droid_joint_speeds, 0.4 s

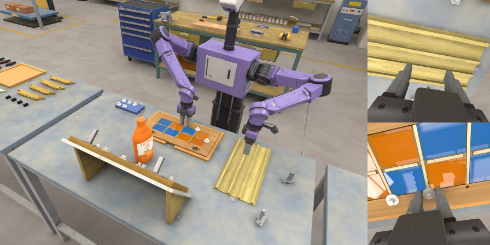R joints 125 13 45 114 -51 -56 85, 397 -45 38, 0 0 -100, 14 -99 0, 28. L joints 140 72 34 116 -53 -93 -19, 441 351 108, 0 0 -100, -99 -14 0, 67. Torso joints 801. Base. Camera 1292 537 865, -66 -44 -61, -58 82 4

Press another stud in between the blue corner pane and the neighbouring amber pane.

[0.23, 0.37, -0.09, 0.22, 0.07, -0.13, -0.18, 0.73, 0.00, -0.01, 0.00, 0.00, 0.01, 0.00, 0.01, 0.29, -0.003, 0.000, 0.000, 0.000]
